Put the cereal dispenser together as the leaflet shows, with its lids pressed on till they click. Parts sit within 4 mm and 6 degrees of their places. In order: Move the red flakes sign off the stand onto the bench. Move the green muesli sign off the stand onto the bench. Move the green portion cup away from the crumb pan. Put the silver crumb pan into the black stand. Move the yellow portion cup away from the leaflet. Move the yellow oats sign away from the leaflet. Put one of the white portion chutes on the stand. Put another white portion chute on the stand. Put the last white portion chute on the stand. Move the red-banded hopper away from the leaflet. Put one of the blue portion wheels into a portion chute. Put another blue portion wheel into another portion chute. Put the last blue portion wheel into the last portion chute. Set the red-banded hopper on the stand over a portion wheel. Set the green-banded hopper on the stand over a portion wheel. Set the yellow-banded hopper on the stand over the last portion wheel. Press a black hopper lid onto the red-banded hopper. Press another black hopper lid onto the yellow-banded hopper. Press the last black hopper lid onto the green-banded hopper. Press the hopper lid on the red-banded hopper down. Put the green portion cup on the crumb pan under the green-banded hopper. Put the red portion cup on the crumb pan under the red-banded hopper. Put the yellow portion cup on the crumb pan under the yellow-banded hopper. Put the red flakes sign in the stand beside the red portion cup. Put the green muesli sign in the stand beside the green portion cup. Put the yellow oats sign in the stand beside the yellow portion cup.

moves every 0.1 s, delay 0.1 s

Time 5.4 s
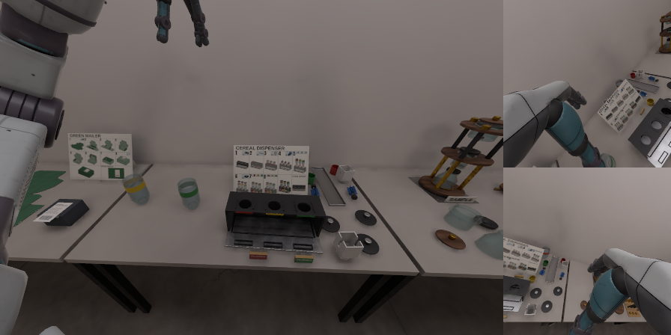C533 R616475322500600501539499592119t521486652i530630654m506630655e651504234 L459490385500600499461499408119t521514652i530370654m506370654e382523337

hold
hold
hold
Li499500500m500504500
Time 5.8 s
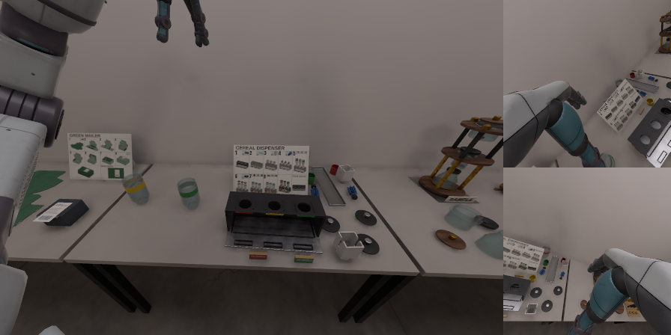C533 R616474321500600500539500592119t521486652i530630654m506630655e651503234 L459489385500600499461499408119t521514652i530370654m506370654e382523337

Li497500500m500529496
Li494500499m501562475
Li493500499m502564452
Lm502541448
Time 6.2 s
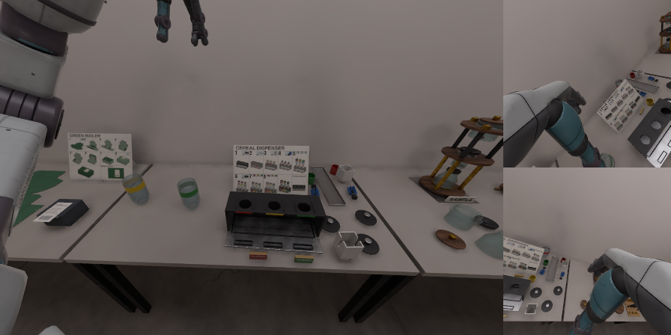C533 R616474321500600500539500592119t521486652i530630654m506630655e651503234 L459489385500600499461499408107t521514652i527371653m506403649e382523337

Lm502516468
Lm501504489
Lm500502493
hold
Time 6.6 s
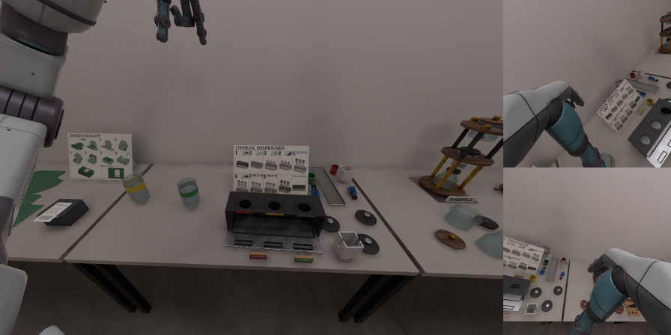C533 R616474321500600500539500592119t521486652i530630654m506630655e651503234 L459489385500600499461499408086t521514652i522371653m508445598e382523337

hold
L504510497500501500500t500497501i499510502e492501495
L508522494500503500500t500493501i500514502e482505489
L511535490500505500500t500490501i500510501e472507482
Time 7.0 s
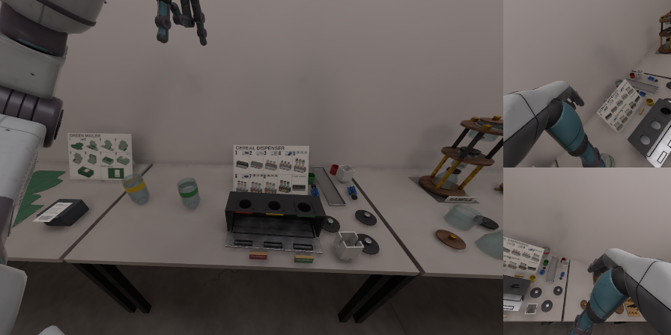C533 R616474321500600500539500592119t521486652i530630654m506630655e651503234 L460492384500600499460499408082t521512652i521376654m508446593e379524335

L513544487500507500500t500489500i500506500e474513483
L514549486500509499500t500490500i500504500e477519485
L516551486500510499500t500497501i500506501
L516550487499510499500t500490501i501513501m501500496
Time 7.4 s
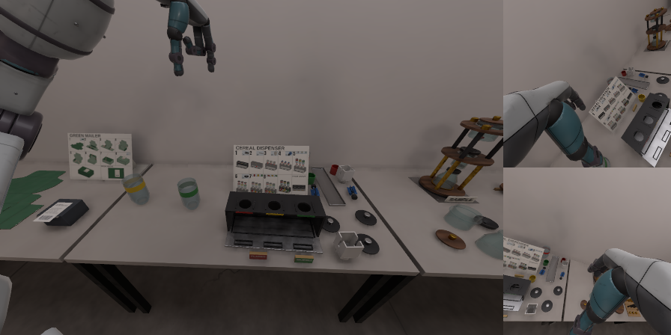C533 R616474321500600500539500592119t521486652i530630654m506630655e651503234 L465508380499600500452499412065t522500653i522385654m508446593e372528330

L515547487499510499500t500498500i500502500m501500500
L515548486500511499500t500493500i500504500m500500499
L516550486500513499500t500502499i499493499m500500502
L516552486499514500500
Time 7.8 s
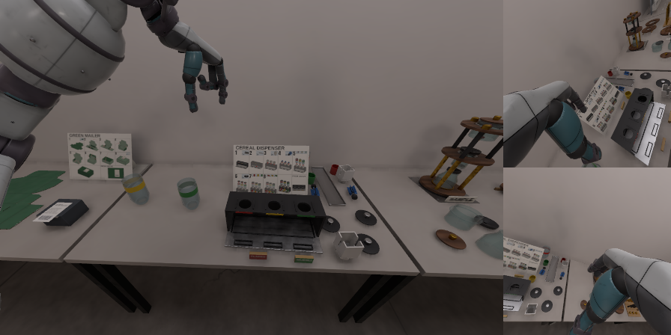C533 R616474321500600500539500592119t521486652i530630654m506630655e651503233 L472528374499600500439500420055t522494654i522392655m509446592e365537325

R500500500 L517552486499514500500
L517553486500514499500i500499500
L517552486500514499500
L517552485499515499500
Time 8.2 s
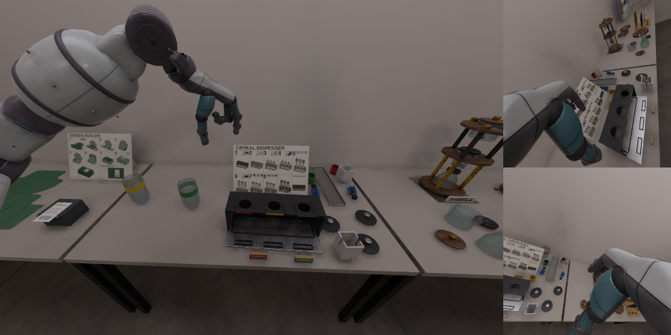C533 R616474321500600500539500592119t521486652i530630654m506630655e651503233 L480553367499600500423499436059t522496653i521387654m509446593e360546320

L517552485499515499500
L516552486500515499500
L516552486500515500500
L516552486500514500500e501513499
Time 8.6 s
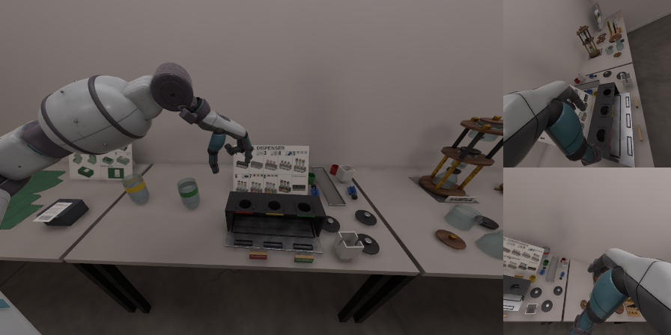C533 R616474321500600500539500592119t521486652i530630654m506630655e651503234 L487575361499600500411499455059t522496653i521388655m509446593e359553319

L517552486500514499500e502513500
L517552485500514499500e505515502
L517552485500514500500
L517551486500513500500
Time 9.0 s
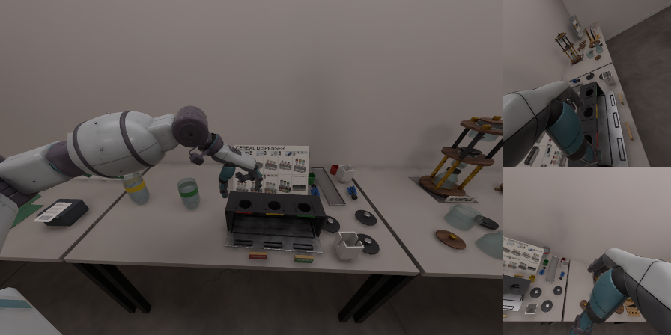C533 R616474321500600500539500592119t521486652i530630654m506630655e651503234 L493594355499600500404499472059t522496653i521388655m509446593e360557320

L517552486500512499500
L517552486500511499500
L516551486500510500500
L516551487500509500500e513520506
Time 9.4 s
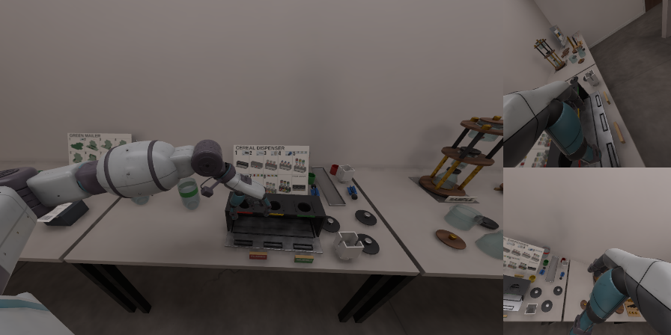C533 R616474321500600500539500592119t521486652i530630654m506630655e651503234 L500616349500600500401500490059t522496653i521388655m509446593e365567322

L515551487500509500500e513521505
L513546489500507500500e511521503
L510541491500504499500
L505532495
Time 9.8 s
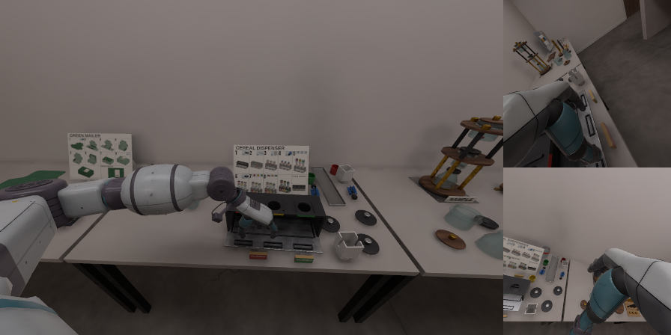C533 R616474321500600500539500592119t521486652i530630654m506630655e651503234 L506637344499600500400499502059t522496653i521388655m509446593e371576324

L502525498500501500500
L500515500
hold
hold
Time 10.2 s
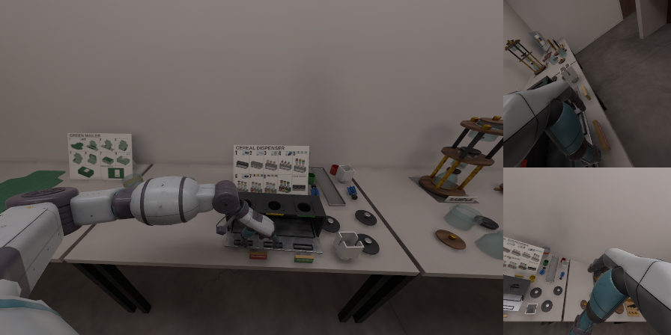C533 R616474321500600500539500592119t521486652i530630654m506630655e651503234 L508648342499600499400500504059t522496653i521388655m509446593e373581324

hold
hold
L497507498
L494516496501499500500
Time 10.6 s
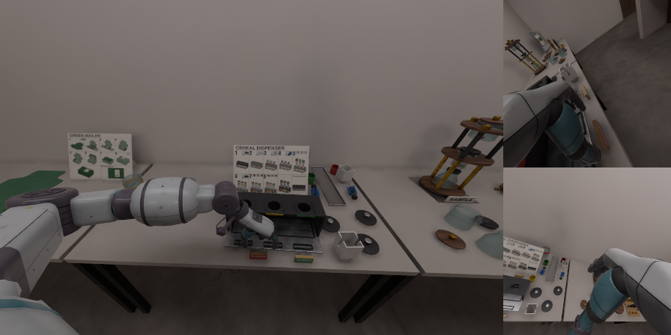C533 R616474321500600500539500592119t521486652i530630654m506630655e651503234 L508649342500600500400500504059t522496653i521388655m509446593e372581324

L494523496
L497524498
L500522500
L500517500
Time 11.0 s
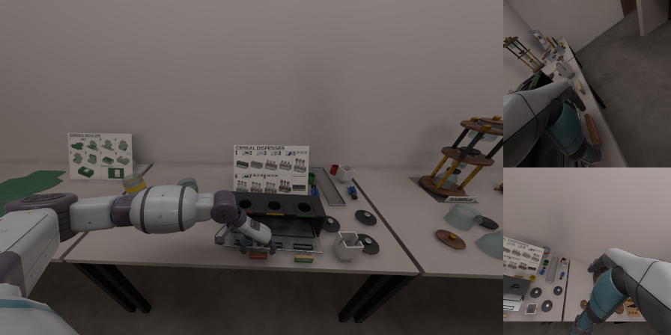C533 R616474321500600500539500592119t521486652i530630654m506630655e651503234 L506659341500600500400500503059t522496653i521388655m509446593e372585321

L500509500
L500503500
hold
hold
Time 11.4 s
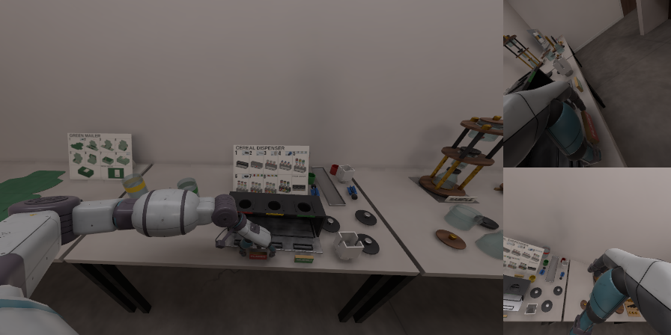C533 R616474321500600500539500592119t521486652i530630654m506630655e651503234 L506661341500600500400500503059t522496653i521388655m509446593e372586321

Lt500497500i500502500
Lt500494500i500505500
Lt500494500i500505500
Lt500494500i500505500
Lt500495500i500505500
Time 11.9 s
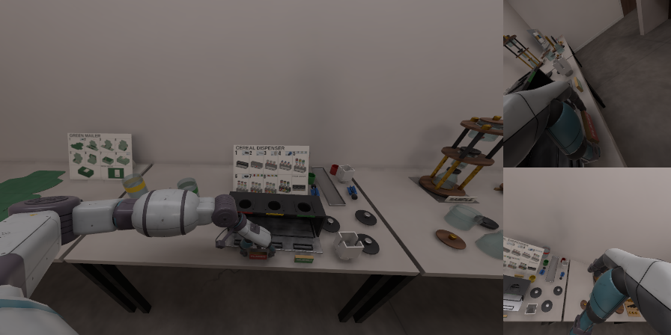C533 R616474321500600500539500592119t521486652i530630654m506630655e651503234 L506661341500600500400500503052t522491653i521392654m509446593e372586321

Lt500495500i500505500
Lt500495500i500505500
Lt500496500i500505500
Lt499499500i500502500
Lt500494500i501507500m500500498
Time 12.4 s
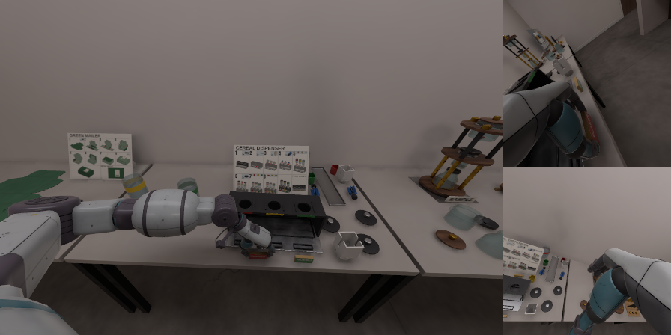C533 R616474321500600500539500592119t521486652i530630654m506630655e651503234 L506661341500600500400500503044t522486653i521398655m509446593e372586321

Lt500488499i501512499m500501496
Lt501486499i501514499
Lt501484499i501515499m500500496
Lm500500496
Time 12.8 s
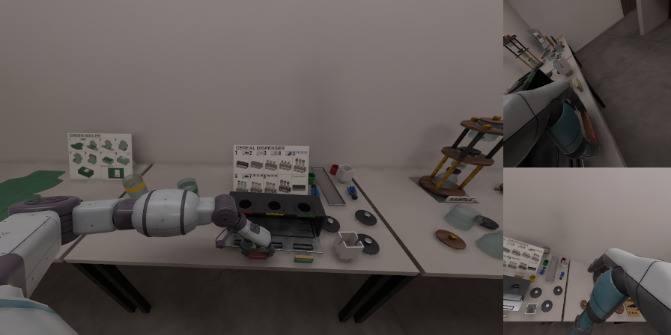C533 R616474321500600500539500592119t521486652i530630654m506630655e651503234 L506661341500600500400500503042t521485653i521399654m509446589e372586321

Li502515499m500500496
Lm500500496
hold
L500498500m500500496
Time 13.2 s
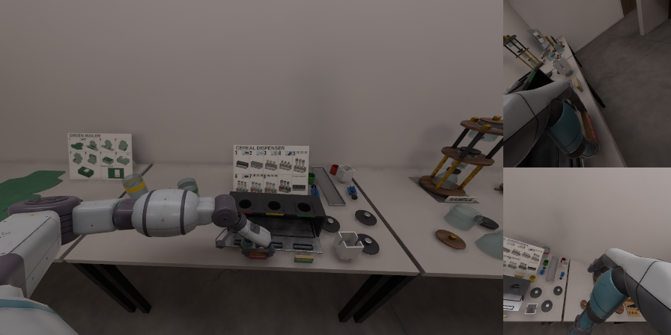C533 R616474321500600500539500592119t521486652i530630654m506630655e651503234 L506661341500600500400500503041t521484653i521399655m509446584e372586321

L500488500
L497478501m500499497
L484473503e485478496
L468474506e474470489
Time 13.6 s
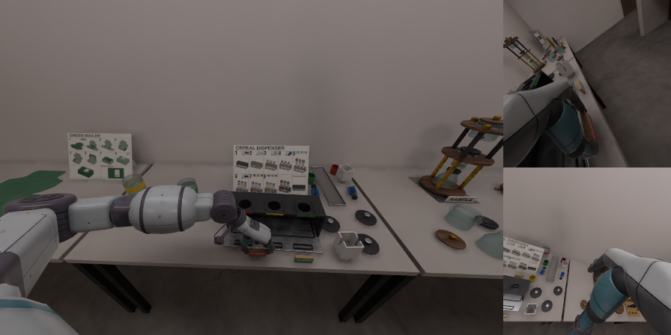C533 R616474321500600500539500592119t521486652i530630654m506630655e651503233 L505655341500600501400500503042t521484653i521399655m509445580e371584321

L455479509500501500500m500499499
L449487510
L446492512499501500500
L445495512499501500500
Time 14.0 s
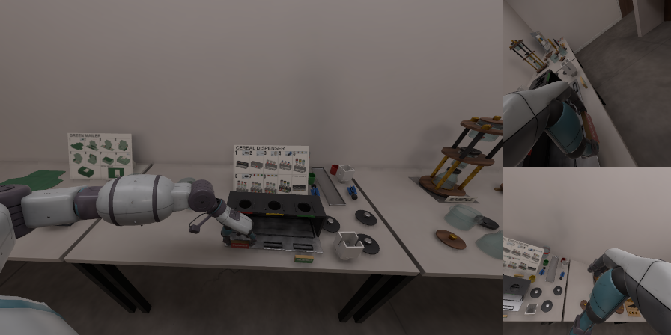C533 R616474321500600500539500592119t521486652i530630654m506630655e651503234 L486647345500600501400500504042t521484653i521399655m509444579e358571314

L446495512
L447495512500502500500
L446497512
L445499512499501501500
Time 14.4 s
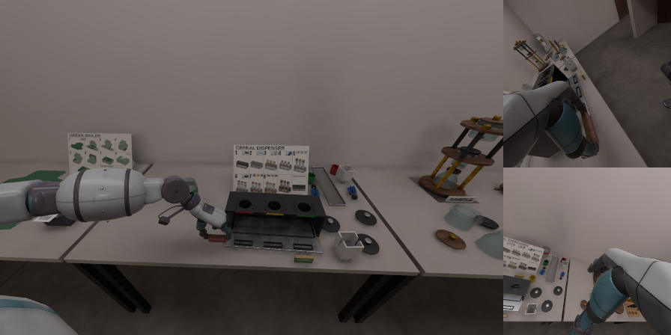C533 R616474321500600500539500592119t521486652i530630654m506630655e651503234 L463645350500600501400500507042t521484653i521399655m509444579e346558302

L447501512499501501500
L450504511
L459511509
L471518506
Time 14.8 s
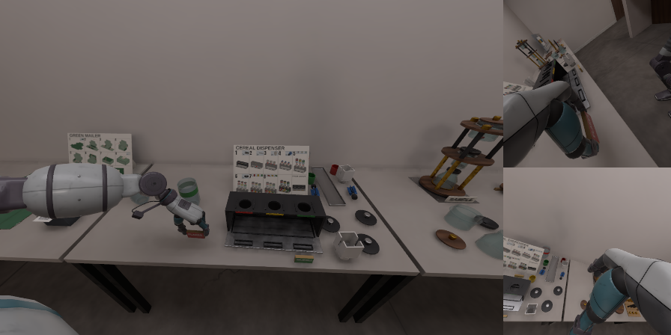C533 R616474321500600500539500592119t521486652i530630654m506630655e651503234 L441646355500600501400500508042t521484653i521399655m509444579e340547293

L486521503
L496519502
L501512500
hold
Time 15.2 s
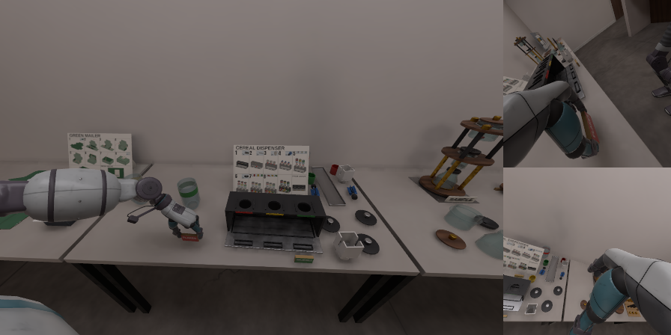C533 R616474321500600500539500592119t521486652i530630654m506630655e651503233 L436654356500600500400500508042t521484653i521399655m509444579e340548292

hold
hold
hold
hold
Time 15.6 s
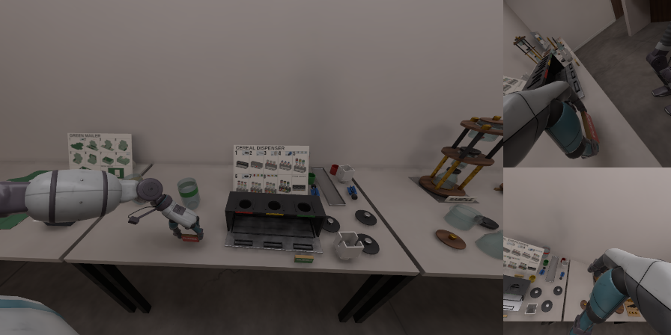C533 R616474321500600500539500592119t521486652i530630654m506630655e651503234 L436654356499600500400499508042t521484653i521399655m509444579e340548292

hold
L500509501
L501516501
L501515500
L501509500
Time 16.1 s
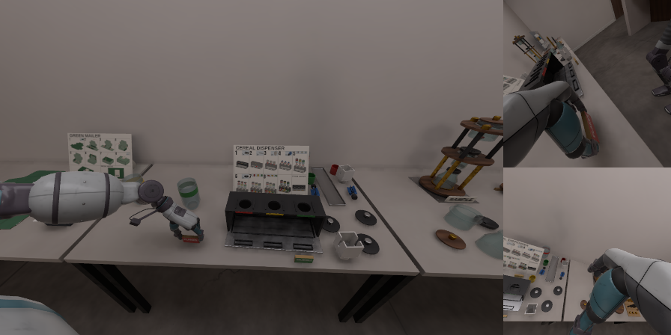C533 R616474321500600500539500592119t521486652i530630654m506630655e651503234 L436658356499600500400499508042t521484653i521399655m509444579e340549294

L500505500
L500504500
L500503500
L500503500
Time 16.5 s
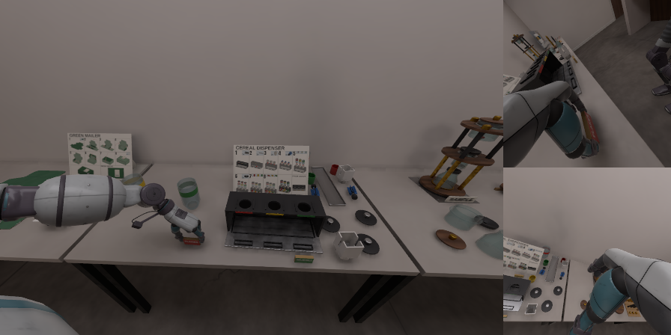C533 R616474321500600500539500592119t521486652i530630654m506630655e651503234 L436661356499600500400499508042t521484653i521399655m509444579e341551294

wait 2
Lt501489499i501512499
Lt500496500i500504500
Lt500501500i500499500
hold
Lt500501500i500499500
Lt500501500
Lt500503500i500497500
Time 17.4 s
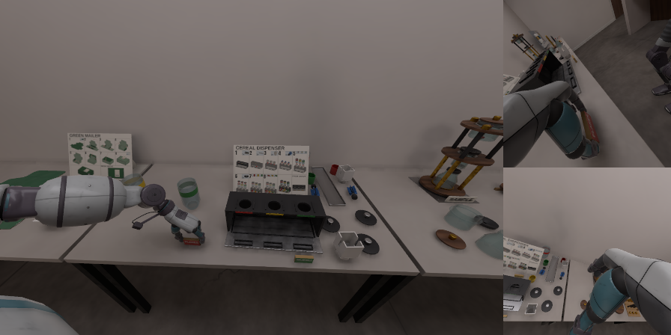C533 R616474321500600500539500592119t521486652i530630654m506630655e651503234 L436661356499600500400499508046t521486653i521397655m509444579e341551294

Lt500508500i500493500m500501504
Lt500509500i500491500m500500507
Lt500508500m500500507
Lm500500507
Lm500501506
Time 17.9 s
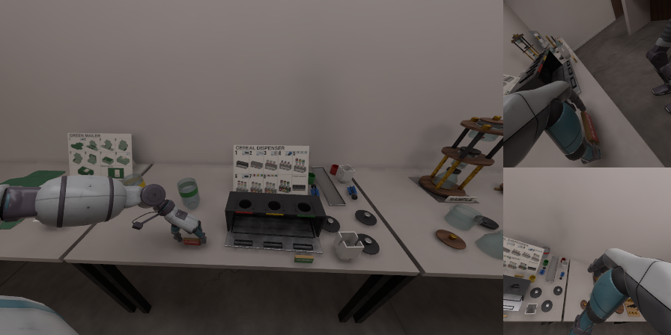C533 R616474321500600500539500592119t521486652i530630654m506630655e651503234 L436661356499600500400499508059t521496653i521388655m509445586e341551294

Lm500501505
Lm500500503
Lm500500502
hold
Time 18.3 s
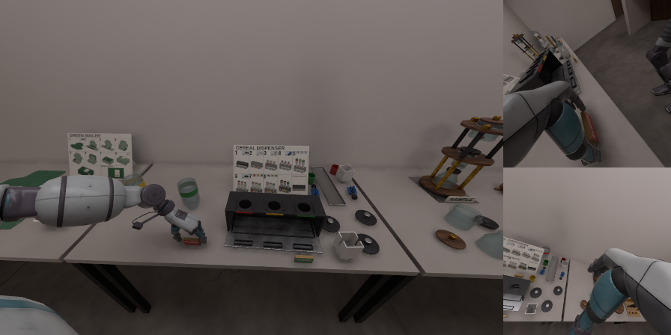C533 R616474321500600500539500592119t521486652i530630654m506630655e651503234 L436661356499600500400499508060t521497653i521388655m509445592e341551294

hold
L500489500
L501476500
L509466499
L521465495
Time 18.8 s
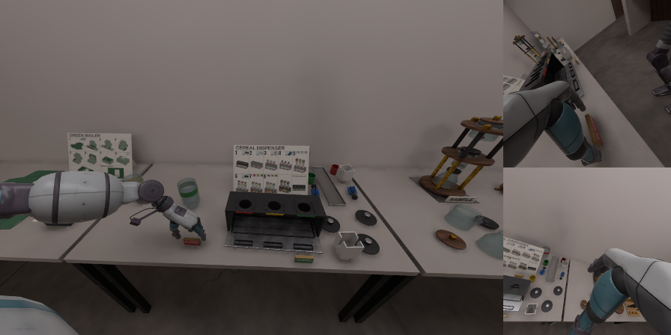C533 R616474321500600500539500592119t521486652i530630654m506630655e651503233 L437655356499600501400499507060t521497653i521388655m509446593e340549293

L535471493501500500500
L547482492502500500500
L553490491502500499500e512519519
L554494491502500499500e515522522
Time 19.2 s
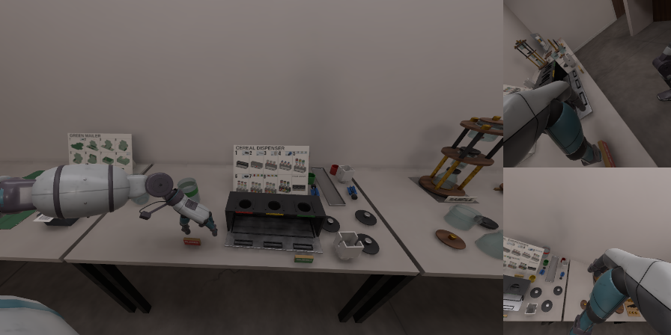C533 R616474321500600500539500592119t521486652i530630654m506630655e651503234 L453644353499600502400499507060t521497653i521388655m509446593e341550295

L554495491503500499500e518523524
L554498489503500499500e522526526
L555497490504500499500
L555498490504500499500
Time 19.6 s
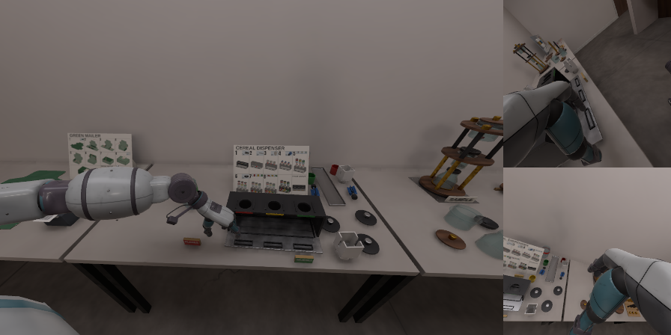C533 R616474321500600500539500592119t521486652i530630654m506630655e651503234 L476643350500600506400500507060t521497653i521388655m509446593e349560305

L555497491504499499500
L554498490504499499500
L554498490504500499500
L554498490504500499500e540527527
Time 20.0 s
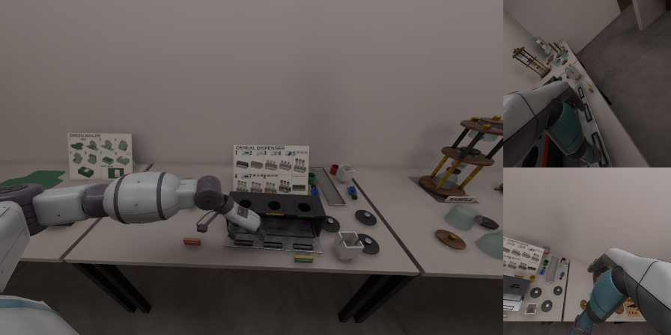C533 R616474321500600500539500592119t521486652i530630654m506630655e651503234 L502642345501599512400500507060t521497653i521388655m509446593e366576320

L554498490504500499500e543526526
L554498490504500499500e546526525
L554499490504500499500e549527522
L554500490504500499500e551526520
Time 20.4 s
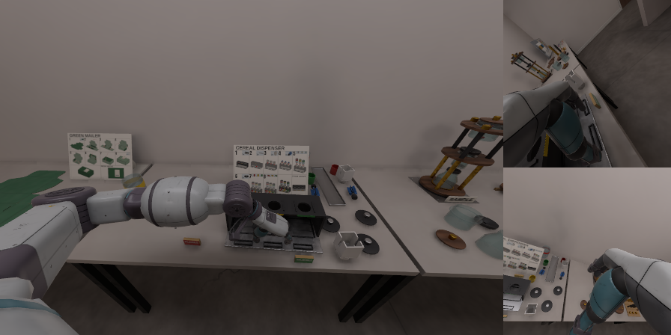C533 R616474321500600500539500592119t521486652i530630654m506630655e651503234 L522641342501599516400500506060t521497653i521388655m509446593e380584328

L554501490e553524517
L551504491502499500500e552522514
L544507493e544519510
L533513494502500499500e533517504
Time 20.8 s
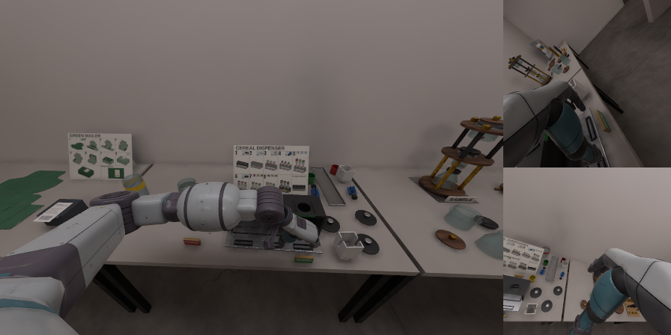C533 R616474321500600500539500592119t521486652i530630654m506630655e651503234 L546643338501598520400500505060t521497653i521388655m509446593e407597337

L518517497
L506516499
L499511500
hold
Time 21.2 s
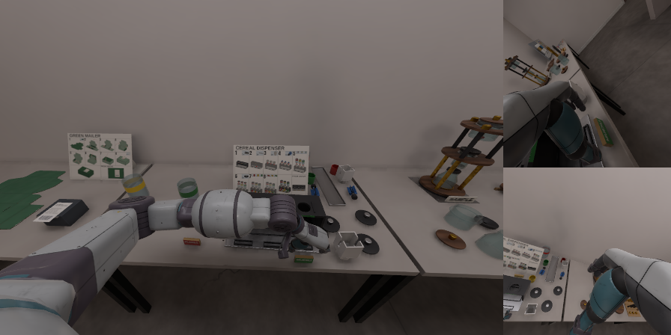C533 R616474321500600500539500592119t521486652i530630654m506630655e651503234 L551649337502598521400500506060t521497653i521388655m509446593e411600337

hold
hold
L500501500
hold
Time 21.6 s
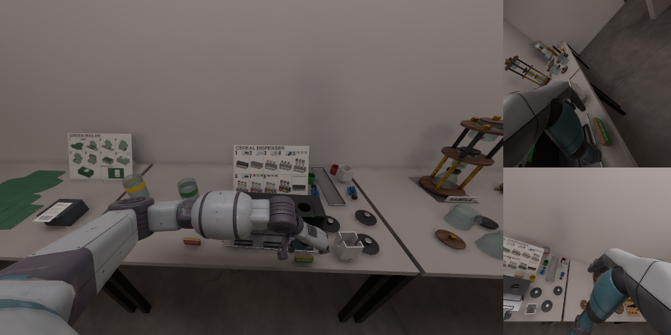C533 R616474321500600500539500592119t521486652i530630654m506630655e651503234 L551649337502598521400501506060t521497653i521388655m509446593e411601336

hold
hold
L499508500500500501500
L499517500
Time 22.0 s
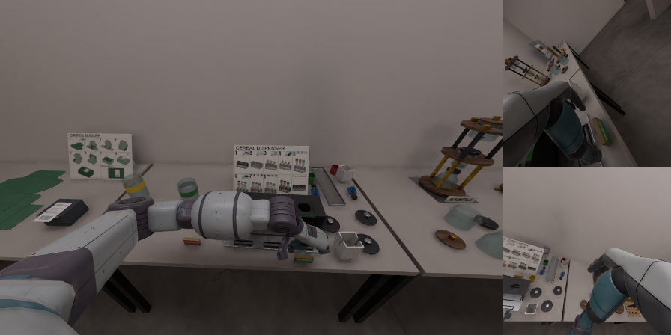C533 R616474321500600500539500592119t521486652i530630654m506630655e651503234 L551649337502598521400501506060t521497653i521388655m509446593e411601336

L499523500
L500524500
L500521500
L500515500
